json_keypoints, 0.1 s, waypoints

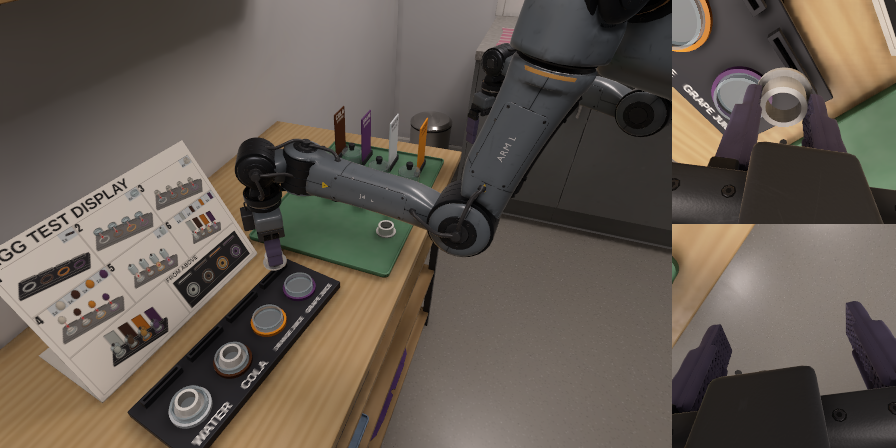R 523 -148 92, 0 0 -100, 0 -100 0, 94. L 339 563 99, 0 0 -100, 98 -19 0, 36. Base. Camera -299 709 680, 71 -32 -63, -44 -89 -4
{"right": {"points": [522.7, -147.8, 211.7, 522.6, -90.6, 91.8, 522.7, -204.6, 91.7]}, "left": {"points": [338.5, 562.9, 218.6, 366.4, 557.7, 98.7, 311.7, 568.1, 98.5]}, "base": [0.0, 0.0, 0.000]}

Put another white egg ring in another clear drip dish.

{"right": {"points": [522.9, -147.8, 211.8, 522.9, -90.8, 91.8, 522.9, -204.8, 91.8]}, "left": {"points": [276.6, 593.6, 218.6, 301.4, 589.3, 98.5, 251.3, 598.7, 98.7]}, "base": [0.0, 0.2, 0.000]}
